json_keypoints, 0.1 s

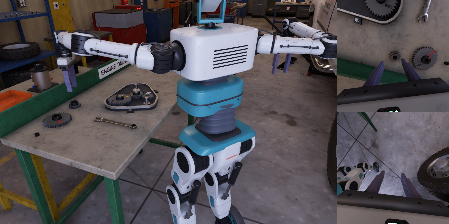R 103 -554 138, 0 0 -100, -32 -95 0, 60. L 554 507 112, 0 1 -100, -88 48 0, 64. Base. Camera -743 661 605, 76 -44 -47, -50 -87 -1
{"right": {"points": [103.1, -554.1, 258.5, 116.2, -516.3, 138.4, 90.4, -592.1, 138.5]}, "left": {"points": [553.4, 506.1, 232.5, 516.8, 526.9, 112.5, 590.6, 486.6, 112.4]}, "base": [0.0, 0.0, 0.000]}

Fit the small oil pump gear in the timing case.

{"left": {"points": [552.1, 507.3, 226.0, 515.5, 528.0, 106.0, 589.3, 487.7, 106.0]}}
